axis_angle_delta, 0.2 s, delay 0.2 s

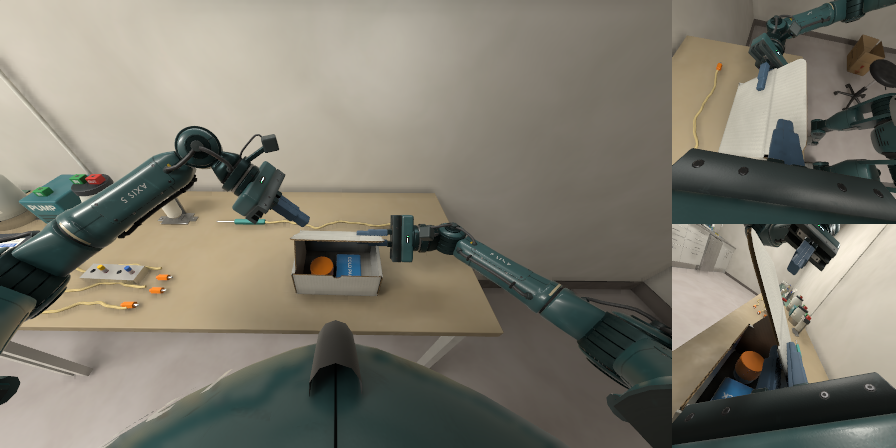R 481 -63 174, 7 100 -6, 66 0 75, 10. L 440 68 274, -7 -72 -69, -99 11 -1, 0. Base. Head 0 45. Camera 111 0 588, 71 0 -70, 0 -100 0

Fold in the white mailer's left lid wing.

right position: 0.0 0.0 0.0; rotation: 0.37 -0.93 0.00 0.3; gripper: 0.7
left position: -1.9 -7.6 -1.7; rotation: 0.98 -0.11 -0.17 10.1
base: 0.0 0.0 0.0
head: -0.1 0.0
